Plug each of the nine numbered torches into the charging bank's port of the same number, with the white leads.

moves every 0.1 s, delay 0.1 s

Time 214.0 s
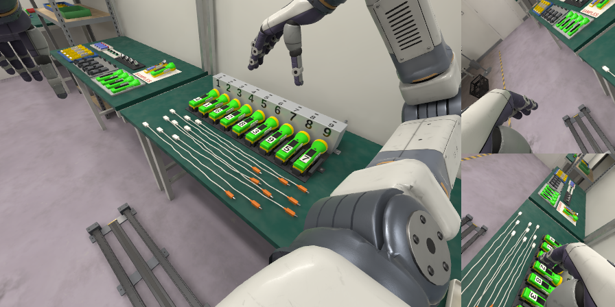C544 R525545358500600500429500570096t515488623i521606624m504606625r487607622l472604602e599555329 L416543344500600500571500430096t515512623i521394624m504394625r487393622l472396602e408518250 E454544

hold
B501500498
B502500493
B505500486
B507500479
B510500473
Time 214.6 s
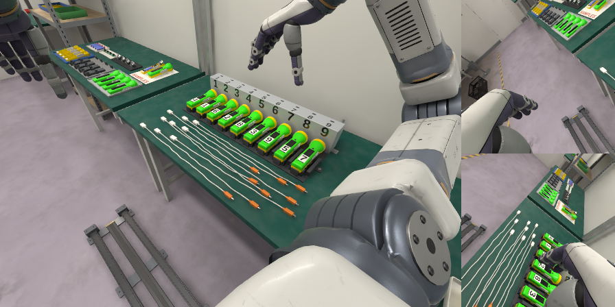C544 R525544358500600500429500570096t515488623i521606624m504606625r487607622l472604602e599555329 L416543344500600500571500430096t515512623i521394624m504394625r487393622l472396602e408518251 E454544

B513501466
B516501459
B519501452
B521502447
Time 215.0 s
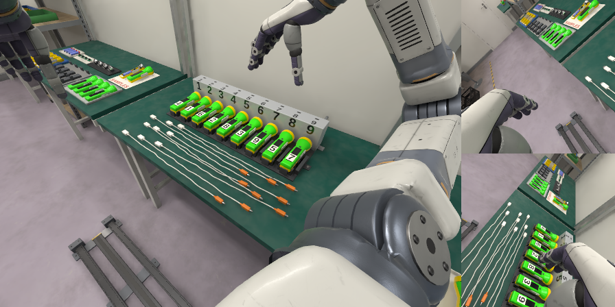C544 R525544358500600500429500570096t515488623i521606624m504606625r487607622l472604602e599555329 L416543344500600500571500430096t515512623i521394624m504394625r487393622l472396602e408518251 E454544

B524504442
B526505437
B529507432
B531509428
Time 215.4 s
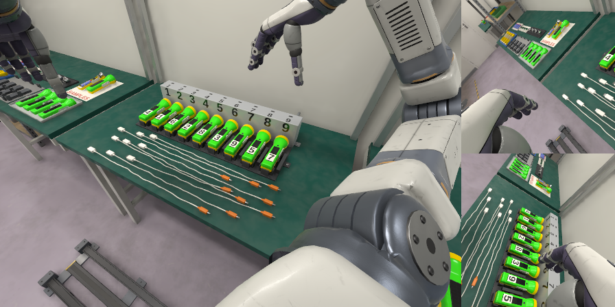C544 R525545358500600500429500570096t515488623i521606624m504606625r487607622l472604602e599555329 L416543344500600500571500430096t515512623i521394624m504394625r487393622l472396602e408518250 E454544

B533511424
B533514421
B535517417
B536520415
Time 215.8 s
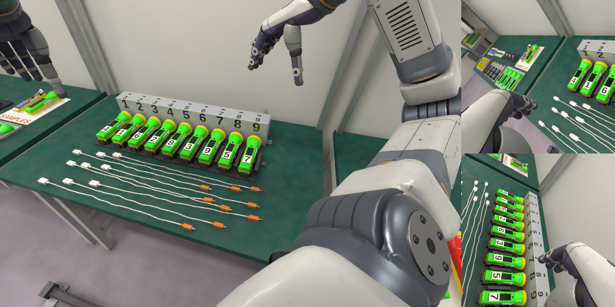C544 R525545358500600500429500570096t515488623i521606624m504606625r487607622l472604602e599555329 L416544344500600500571500430096t515512623i521394624m504394625r487393622l472396602e408518250 E454544

B535522415
B534525414
B533527413
B531529413
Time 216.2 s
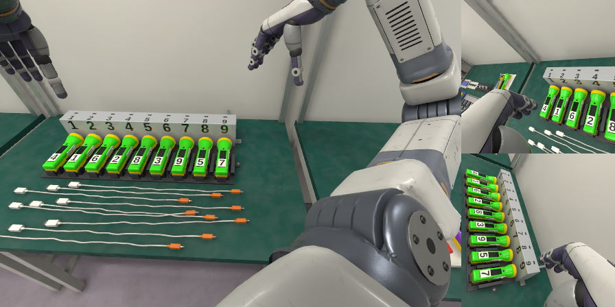C544 R525545358500600500429500570096t515488623i521606624m504606625r487607622l472604602e599555329 L416544344500600500571500430096t515512623i521394624m504394625r487393622l472396602e408518250 E454544

B529531413
B526532415
B523532417
B520532419
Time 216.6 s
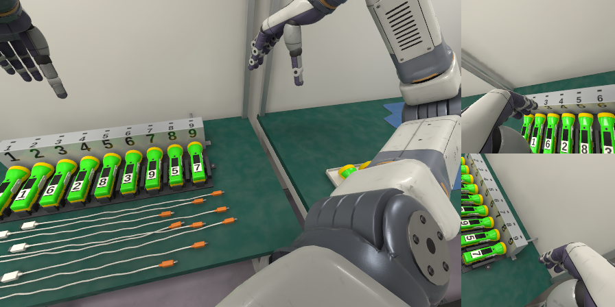C544 R525545358500600500429500570096t515488623i521606624m504606625r487607622l472604602e599555329 L416543344500600500571500430096t515512623i521394624m504394625r487393622l472396602e408518250 E454544

B517531423
B514530427
B511529429
B509527434
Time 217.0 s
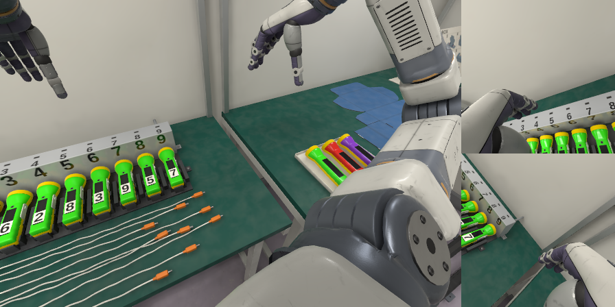C544 R525545358500600500429500570096t515488623i521606624m504606625r487607622l472604602e600555326 L416543344500600500571500430096t515512623i521394624m504394625r487393622l472396602e407518252 E454544

B507524439
B505521444
B503519450
B502517455
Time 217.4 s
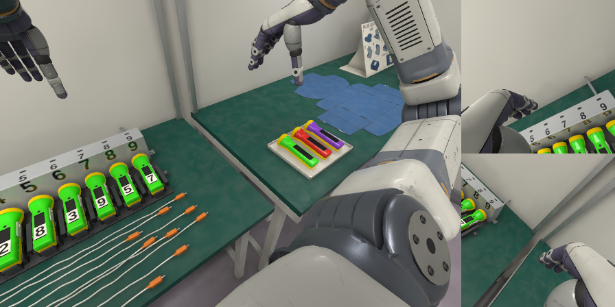C544 R525544358500600500429500570096t515488623i521606624m504606625r487607622l472604602e600555327 L416543344500600500571500430096t515512623i521394624m504394625r487393622l472396602e408518252 E454544

B502514462
B501511469
B500509476
B500506482
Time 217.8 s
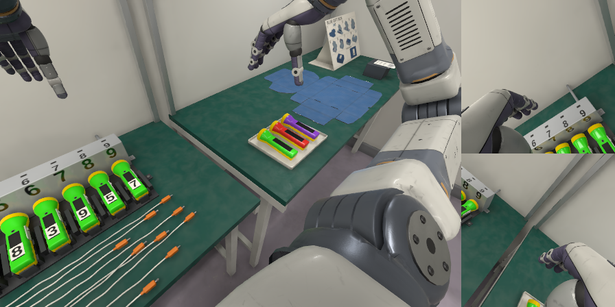C544 R525544358500600500429500570096t515488623i521606624m504606625r487607622l472604602e599555329 L416543344500600500571500430096t515512623i521394624m504394625r487393622l472396602e408518250 E454544

B500504489
hold
hold
hold
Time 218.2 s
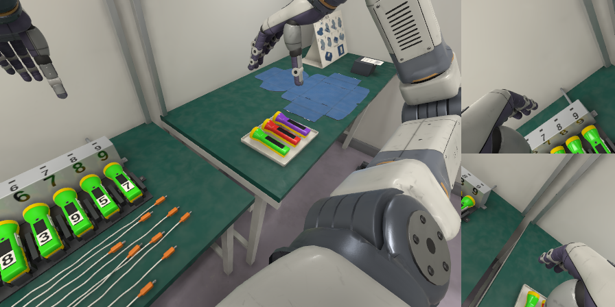C544 R525545358500600500429500570096t515488623i521606624m504606625r487607622l472604602e599555329 L416543344500600500571500430096t515512623i521394624m504394625r487393622l472396602e408518250 E454544

hold
hold
E503501
E520505
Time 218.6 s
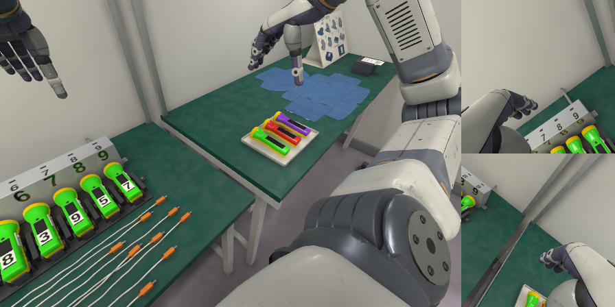C544 R525545358500600500429500570096t515488623i521606624m504606625r487607622l472604602e599555329 L416543344500600500571500430096t515512623i521394624m504394625r487393622l472396602e408518250 E454544

E551512
E586521
E614528
E627531
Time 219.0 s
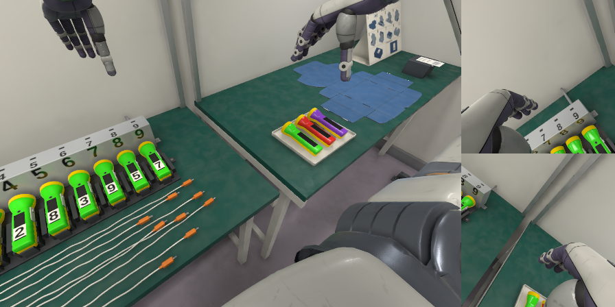C547 R553543350500600500446500584096t515488623i521606624m504606625r487607622l472604602e619554305 L444542361500600500554500416096t515512623i521394624m504394625r487393622l472396602e415517271 E467547

E623531
E602525
E567517
hold
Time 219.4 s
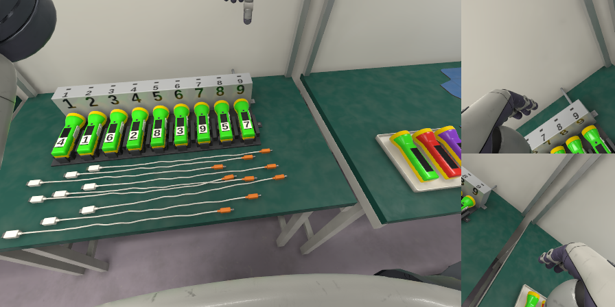C554 R601541316500600500488500599096t515488623i521606624m504606625r487607622l472604602e641551247 L508540374500600500511500401096t515512623i521394624m504394625r487393622l472396602e443514306 E493553

hold
hold
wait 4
Li499500500m500504500
Li498500500m500524497r500516501l500505502
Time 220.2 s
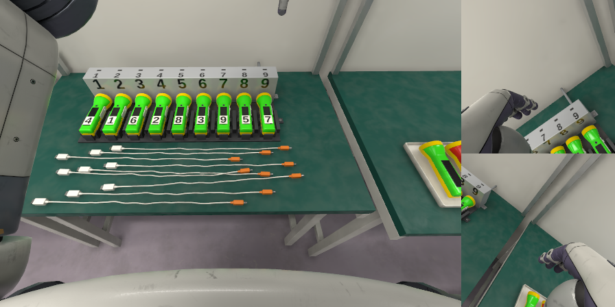C555 R611540304500600500501500600096t515488623i521606624m504606625r487607622l472604602e642551230 L525539372500600500499500400096t515512623i521394624m504394625r487393622l472396602e452514313 E500555

Li496500500m501551480r500543492l502529507
Li495500500m502556456r502563465l506558492
Lm502536456r503549448l507559464
Lm501513472r503524456l505535455
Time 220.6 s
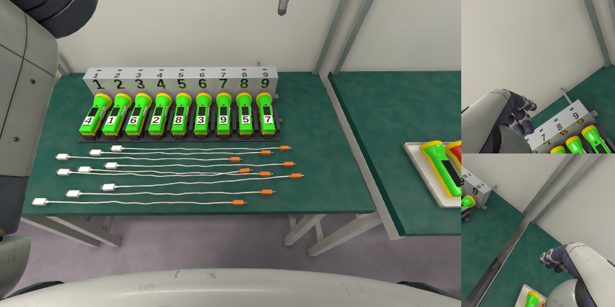C555 R611540304500600500501500600096t515488623i521606624m504606625r487607622l472604602e642551230 L525539372500600500499500400084t515512623i518395624m505432615r487423619l473413608e452514313 E500555

Lm501503491r501504479l502509465
Lm500501495l500499486
Lr500499496l500499494
Ri499500500m500496500 Lr500500498l500500498
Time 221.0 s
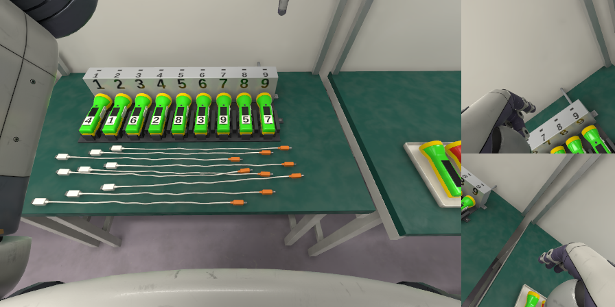C555 R611540304500600500501500600096t515488623i521606624m504606625r487607622l472604602e642551230 L525539372500600500499500400071t515512623i515396624m506457577r490460570l479461562e452514313 E500555

Ri497500500m500476497r500484501l500495502 Lr500500498
Ri496500500m501449480r500456492l502471507 Lr500500499
Ri495500500m502444456r502437465l506442492
Rm502464456r503451448l507441464
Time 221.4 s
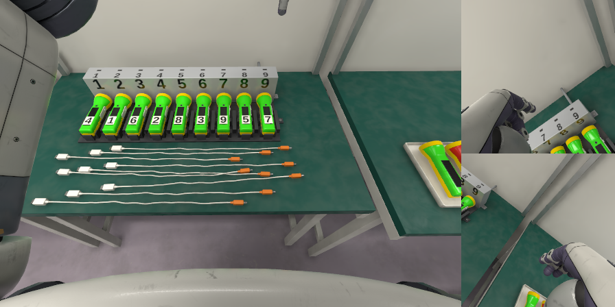C555 R611540304500600500501500600090t515488623i519606624m504580621r487588622l472596606e642551230 L525539372500600500499500400071t515512623i515396624m506456575r490460567l479461560e452514313 E500555

Rm501487472r502477456l505465455 Lr500500499
Rm501497491l501491468
Rm500499495r500500495l500501486
Rr500500498
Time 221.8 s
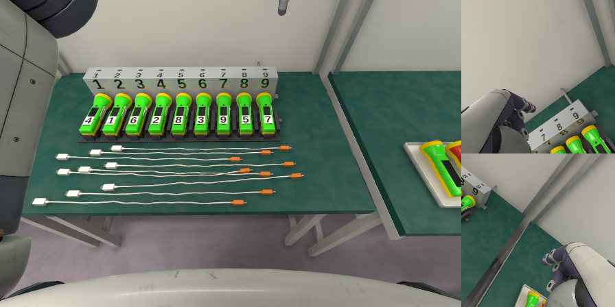C555 R611540304500600500501500600072t515488623i515605624m506544578r490540570l478538566e642551230 L525539372500600500499500400071t515512623i515396624m506456575r490460566l479461560e452514313 E500555

Rr500500498l501500496
R500496500e500496500 L500496500e500496500
R500488500r500500498e500488500 L500488500e500488500
R500479500e500480501 L500479500e500479500
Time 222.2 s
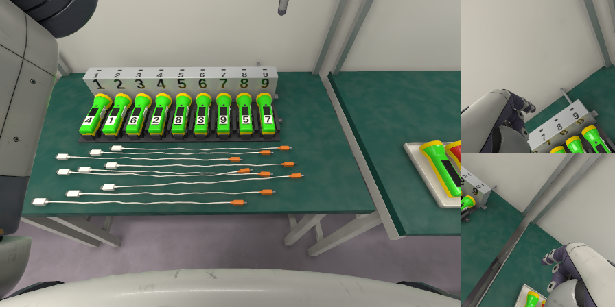C555 R611540304500600500501500600072t515488623i515605624m506544575r490540568l479539561e642550230 L525539372500600500499500400071t515512623i515396624m506456575r490460566l479461560e452513313 E500555

R500473500r500501499e500474502 L500473499e501474499
R500470499e500473503 L500470500e502474499
R500472500e500474502 L500472500e501475499
R500477500e500477500 L500477501e500477500
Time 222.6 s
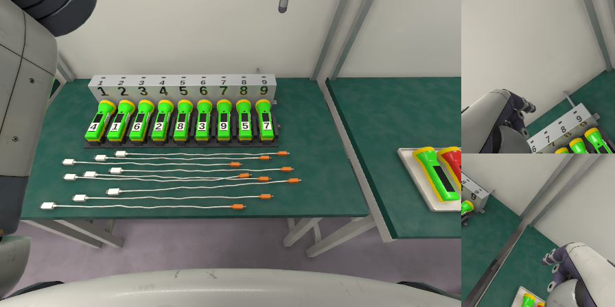C555 R611539304500600500501500600072t515488623i515605624m506544575r490540566l479539560e642550231 L525538372500600500499500400071t515512623i515396624m506456575r490460566l479461560e453513312 E500555

R500484501e500480496 L500484500e498480501
R500492500 Le498488502
hold
hold
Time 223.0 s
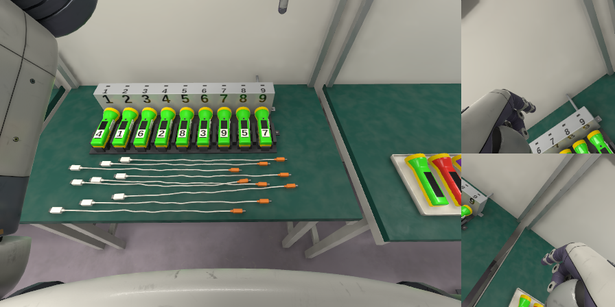C555 R611540304500600500501500600072t515488623i515605624m506544575r490540566l479539560e642550230 L525539372500600500499500400071t515512623i515396624m506456575r490460566l479461560e452514313 E500555

hold
hold
hold
hold
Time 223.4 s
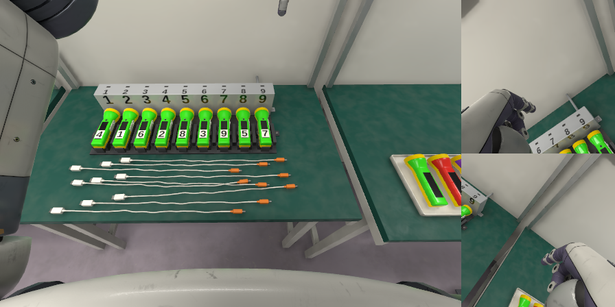C555 R611541304500600500501500600072t515488623i515605624m506544575r490540566l479539560e642551230 L525540372500600500499500400071t515512623i515396624m506456575r490460566l479461560e452514313 E500555

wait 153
L500501500
L501503499499500498500
L502505498497500496500e496501500
L503507497496501495500e495500500
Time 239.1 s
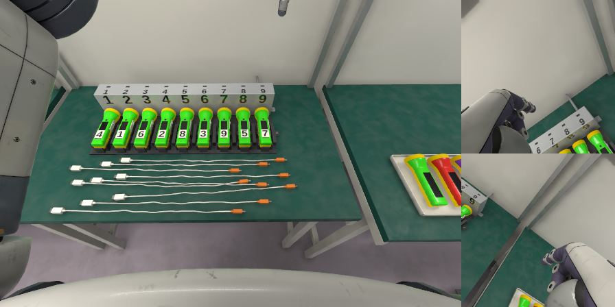C555 R611540304500600500501500600072t515488623i515605624m506544575r490540566l479539560e642551230 L526540372500600500499500400071t515512623i515396624m506456575r490460566l479461560e452514313 E500555

L503509497495501494500e493499500
L504510495493500492500e492501501
L505512494492500490500e490501501
L506514492491500489500e488502501
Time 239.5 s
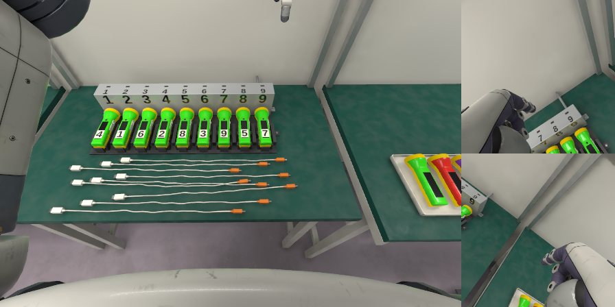C555 R611540304500600500501500600072t515488623i515605624m506544575r490540566l479539560e642550230 L527543370509599493498493400071t515512623i515396624m506456575r490460566l479461560e450514313 E500555

L506515490489499487500e485502501
L506515489487497485500e485503502
L507515488485496483500e483503501
L507514487483495482500e483503501
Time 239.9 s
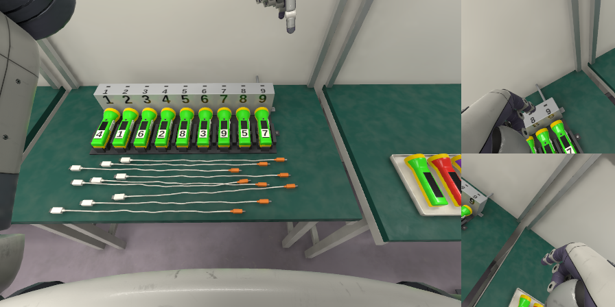C555 R611540304500600500501500600072t515488623i515605624m506544575r490540566l479539560e642550230 L530548366525595479497479402071t515512623i515396624m506456575r490460566l479461560e445515313 E500555

L507513486482494481500e482503501
L506511487480492480500e480504500
L504509488478489479500e479505500
L502506490476487478500e477505499
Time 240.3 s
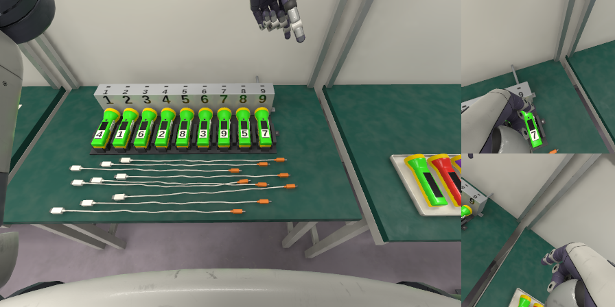C555 R611541304500600500501500600072t515488623i515605624m506544575r490540566l479539560e642551230 L534553360550578461497457410071t515512623i515396624m506456575r490460566l479461560e438516314 E500555

L501503492474484477500e476505498
L499501496472481476500e475505497
L495499501470479476500e474507497
L491498508469476476500e473507496
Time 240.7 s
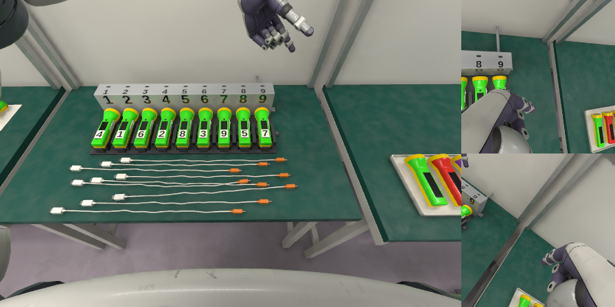C555 R611540304500600500501500600072t515488623i515605624m506544575r490540566l479539560e642551230 L536553356578543454497430429071t515512623i515396624m506456575r490460566l479461560e429518313 E500555

L486499515467473476500e473508495
L480501521465470476500e473508494
L473505528464468477500e472509493
L465511534462465478500e472508492
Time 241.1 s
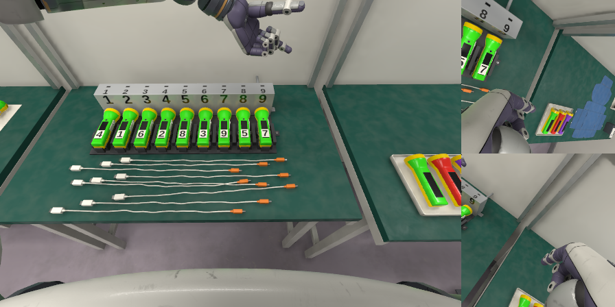C555 R611540304500600500501500600072t515488623i515605624m506544575r490540566l479539560e642550230 L532551362597498477489408463071t515512623i515396624m506456575r490460566l479461560e418521311 E500555

L457519537461463479500e472509491
L448528539459461479500e473509490
L440537537459459481500e473510489
L432548533457457482500e472510487
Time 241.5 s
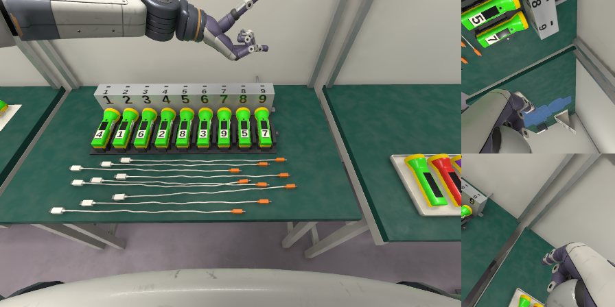C555 R611540304500600500501500600072t515488623i515605624m506544575r490540566l479539560e642551230 L516557378590473533470405504071t515512623i515396624m506456575r490460566l479461560e408524308 E500555

L426558524457456484500e473511487
L421567514456455485500e475509486
L418572504457454487500e476508485
L418571494459453490500e479508486
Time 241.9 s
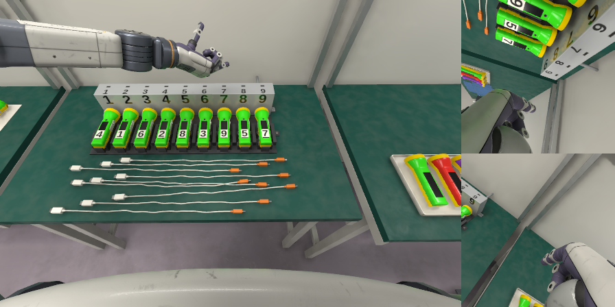C555 R611540304500600500501500600072t515488623i515605624m506544575r490540566l479539560e642550230 L486579391548493587439426528071t515512623i515396624m506456575r490460566l479461560e397528303 E500555

L424560487464455496500e483506488
L435543483470459502500e488503491
L447525482476466507500e493500494
L455514481479473510500e494501495
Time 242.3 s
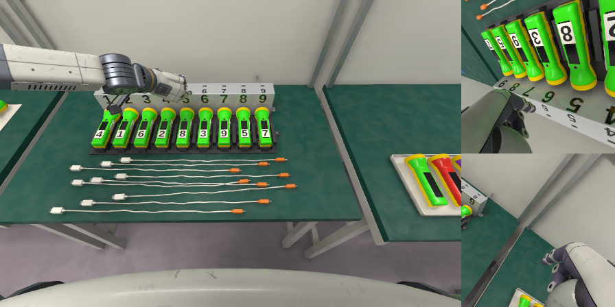C555 R611540304500600500501500600072t515488623i515605624m506544575r490540566l479539560e642550230 L454604388492538592420443517071t515512623i515396624m506456575r490460566l479461560e390531298 E500555

L456507478480479513500e494500494
L454504475480485515500e492500492
L451501471479491516500e489500489
L450500467478497516500e487504488
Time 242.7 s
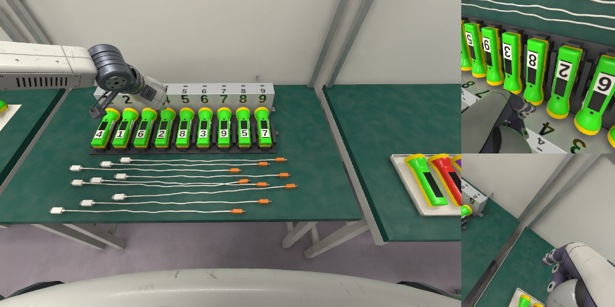C555 R611540304500600500501500600072t515488623i515605624m506544575r490540566l479539560e642550230 L434610378458556571426433510071t515512623i515396624m506456575r490460566l479461560e386531295 E500555

L452498464477502515500e486503486
L455498462475506512500e486504485
L460495462475509508500e487503485
L467494463475510505500e487505485
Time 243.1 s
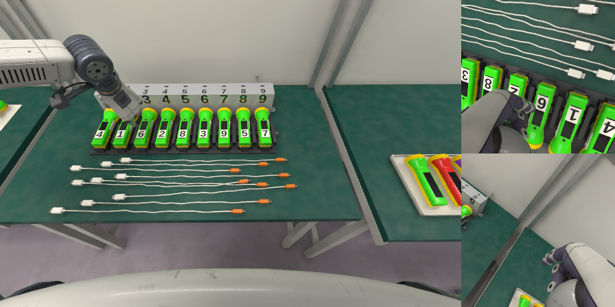C555 R611540304500600500501500600072t515488623i515605624m506544575r490540566l479539560e642551230 L415611363446566552440426531071t515512623i515396624m506456575r490460566l479461560e381533290 E500555

L472493464476511502500
L477493466478511499500
L481492469480511497500
L485491471482511496500
